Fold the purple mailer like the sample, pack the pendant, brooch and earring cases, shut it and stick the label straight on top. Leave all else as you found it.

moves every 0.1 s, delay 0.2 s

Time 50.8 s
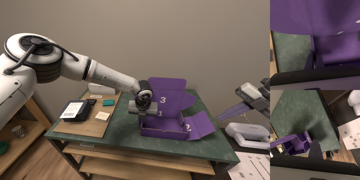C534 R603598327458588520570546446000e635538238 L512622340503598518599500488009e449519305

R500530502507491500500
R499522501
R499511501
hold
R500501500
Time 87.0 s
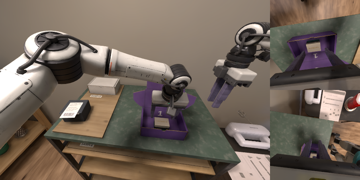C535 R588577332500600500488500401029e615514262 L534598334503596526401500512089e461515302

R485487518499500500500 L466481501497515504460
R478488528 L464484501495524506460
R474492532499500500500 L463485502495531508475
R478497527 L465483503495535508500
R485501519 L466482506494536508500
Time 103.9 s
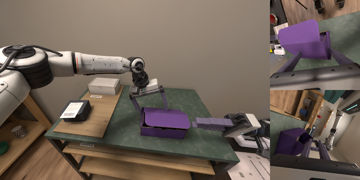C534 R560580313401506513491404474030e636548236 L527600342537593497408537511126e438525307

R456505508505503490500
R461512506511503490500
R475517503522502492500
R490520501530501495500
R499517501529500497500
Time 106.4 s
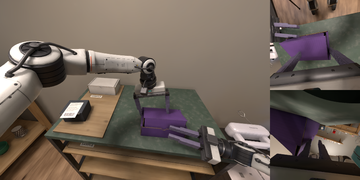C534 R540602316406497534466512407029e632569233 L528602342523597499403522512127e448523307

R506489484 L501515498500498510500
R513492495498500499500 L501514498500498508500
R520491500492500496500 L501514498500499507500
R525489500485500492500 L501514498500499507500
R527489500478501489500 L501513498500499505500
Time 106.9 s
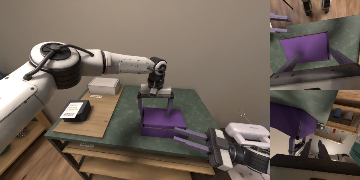C535 R546597309406502534466508406030e636561225 L528605341504600500401504511127e462523304

R526490500473503486470 L501512498500499503500
R525490501471505485500
R527490502472508485500 L500511499499499501500
R527492505472510484500 L500501499
R526493510471512483500 L500485499
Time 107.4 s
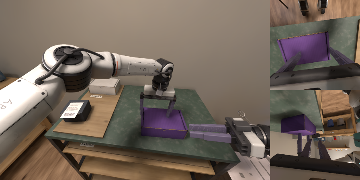C534 R560590309414542531456474414030e639547218 L528606341499600501401498511127e466524303

R519494511479510487500 L501479499
R509497505491506493500 L500486499
L500497499
hold
hold
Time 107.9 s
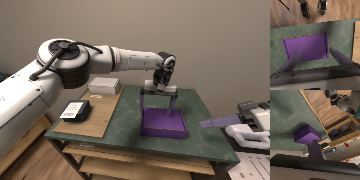C535 R568587312429565526439461431000e638543223 L528600341498600501401498510128e466521302

hold
hold
hold
R500500499
R500500498
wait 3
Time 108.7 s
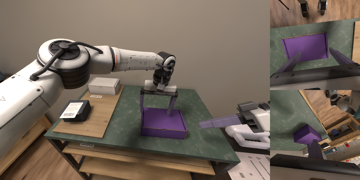C535 R568588312429565526439461431000e638543222 L528600341498600500401498510128e466521302

R505500511489507492500e497491521 L493488501e495490499
R510499523478514484500 L482476502500500501460e486481498
R510498530477519480500 L465474501500499506460
R509500531479521479500 L451478499499498513460
R509500530481522478500 L444485497499498517460
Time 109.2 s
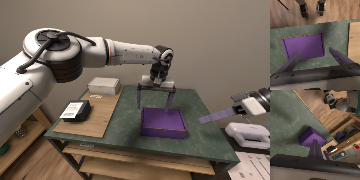C535 R572587322451585518418461458000e635538238 L517591341491600501401491509109e461514301

R507502530482523477500 L440493496500498519460
R500506529485524476500 L438496496500498520460
R492509526488522477500 L438496497500498520475
R486512519493516484500 L439496496500497520500
R483513512497509491500 L439498496500497520500e492492497
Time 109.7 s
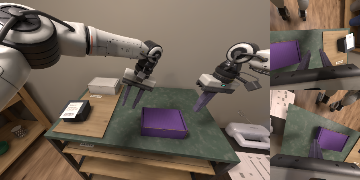C535 R571589337494600501400494505000e614526268 L484587339457590500410457505034e453507300

R486512506499504496500 L441501496501498520500e493494498
R490508504 L440504497501498520500
R494504503 L440508497501498520500
L441511497501498520500
L446511498501499518500e491513507
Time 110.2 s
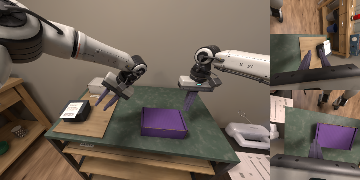C535 R566594340500600500401500511000e605526276 L454588337429571499429429501034e447506300

L453510498501499516500e487516508
L463508498501499510500
L474506499
L487502500500500500500
L497500500
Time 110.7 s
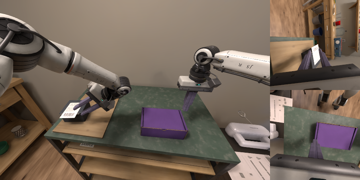C535 R566594340500600500401500511000e605526276 L429593336415553498447415498034e440511302

L500500500
hold
L499502500
L494511500
L489519500e487517506
L487517500e484517505
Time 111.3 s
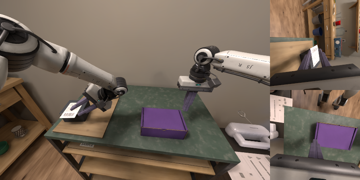C535 R566594340500600500401500511000e605526276 L429594336415553498447415498034e438512303

L487512499
L490507499
L494504500
L497502500
hold
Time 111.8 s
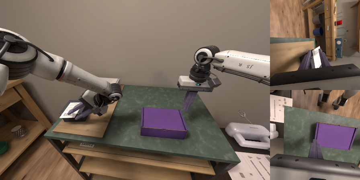C535 R566594340500600500401500511000e605526276 L422601336415553498447415499034e433517304

hold
hold
L500500500500500500466
hold
hold
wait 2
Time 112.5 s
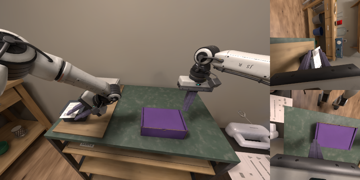C535 R566594340500600500401500511000e605526276 L422601336415553498447415499020e433517304

hold
hold
hold
L501487500
L503472500499502498500
L518463500498508494500
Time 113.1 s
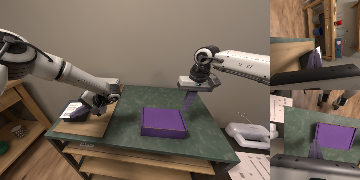C535 R566594340500600500401500511000e605526275 L422599336415553498447415498000e432515303

L536464499496516489500
L549475499495524486500
L557487499496529486500
L561492500497531488500
L561493500499533490500e503485491
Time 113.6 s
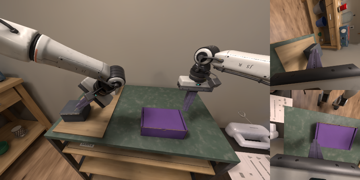C535 R566594340500600500401500511000e605526276 L442584336431569521435428524000e428501296

L561494499502534492500e506486492
L562494499505534495500
L562496500507533497500
L562499499509533500500
L561501499512532503500
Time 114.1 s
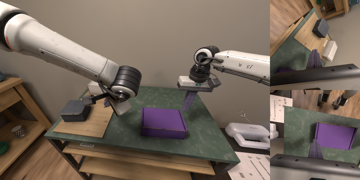C535 R566594340500600500401500511000e605526276 L477580335466573559455432558000e434495292

L561502499515530504500e540499499
L561502500518529506500
L561501499519526508500
R500500500 L557503499515519507500
L548505499510511504500
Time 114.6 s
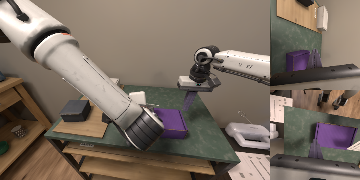C535 R566594340500600500401500511000e605526276 L514581335504546588499411547000e458496292

L531511499505505501500e527519502
L515516498e512522509
L505511499e503515508
hold
hold
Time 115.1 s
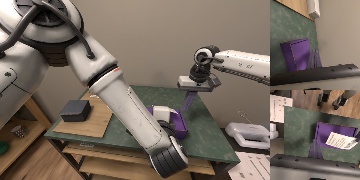C535 R566594340500600500401500511000e605526275 L526586334509541591504409540000e471506293

L501506500500499500500e503508503
L502513501500498500500e505517507
L501520499e505524509
L500524497e506524508
L499524497e504525508
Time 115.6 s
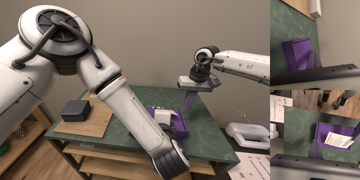C535 R566594340500600500401500511000e605526275 L526593334507541591503409541000e472512296

L500521497e500526509
L500516497e500519506
L500510498
L500505499
hold
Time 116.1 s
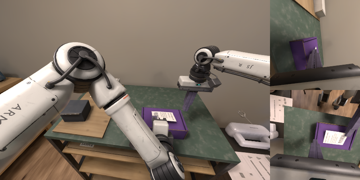C535 R566594340500600500401500511000e605526275 L526602332507540591503409540000e474523299

hold
hold
R489502500
R476505500500500502500
R464507500500499503500e486500509
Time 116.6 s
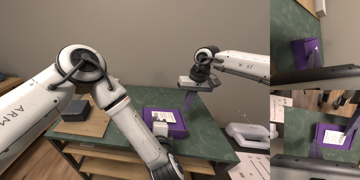C535 R564594340500600500401500511000e604526276 L526602332507541591503409540000e474523299

R457508499500500503500
R453509499501500503500
R455511499500500504500
R469514497
R485518494
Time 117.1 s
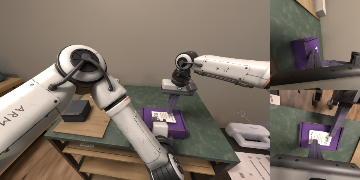C535 R539600339493600500401493510000e594528282 L526602332507541591503409541000e474524299

R495518495 L500498501
R499516498 L500496502
R500512500
R501511500 L501492502
hold
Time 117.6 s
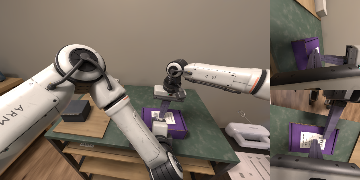C535 R537605338492600500401492510000e593531283 L526603333507543590504410542000e474523300

hold
L500500500500500500500
hold
hold
hold
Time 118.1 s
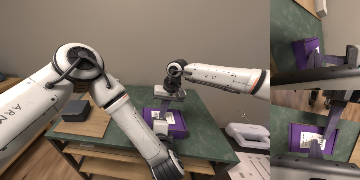C535 R537605338492600500401492510000e593532283 L526603333506545589506411544000e473523300

L500500500500500500500
hold
hold
hold
L500500501500500500500
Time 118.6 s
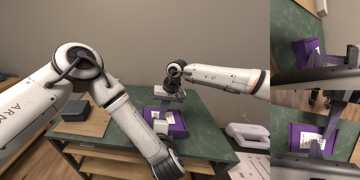C535 R537605338492600500401492510000e593532283 L526604333506546589507411545000e473523300

hold
hold
hold
hold
L500500501501500499514
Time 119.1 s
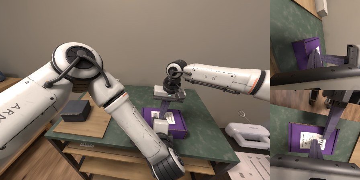C534 R537605338493600501401493510000e593532283 L526604333506546588508412546000e473523300

hold
hold
hold
hold
hold
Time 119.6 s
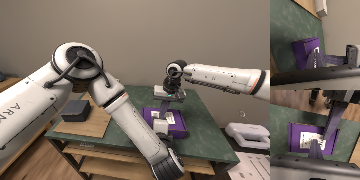C534 R537606338493600501401493510000e593532284 L526603334506545589507411544013e472522300

hold
L500505498
L500505498498500501500
hold
hold
L495499493
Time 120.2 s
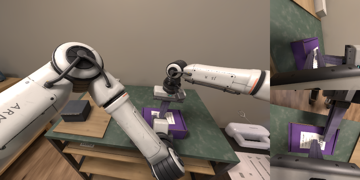C534 R537606338493600501401493510000e593532284 L526603334506544589507410544013e473522300

L490493488
L486491486
L488492487
L504489498499501498500
L520488511498501497500
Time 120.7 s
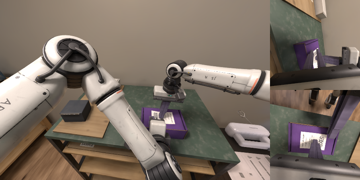C534 R537606338493600501401493510000e593532284 L521599328506546589507411545014e470519300

L518501515499501498500
L508515514
L502520508
L500518503
L500512501
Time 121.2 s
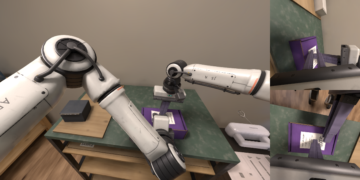C534 R537606338493600501401493510000e593532283 L527601333509546588505411546014e470521301

L500505501
hold
hold
R513505497 L499508501496500502500
R525504496 L498510502494501504500
R536504496 L497510502
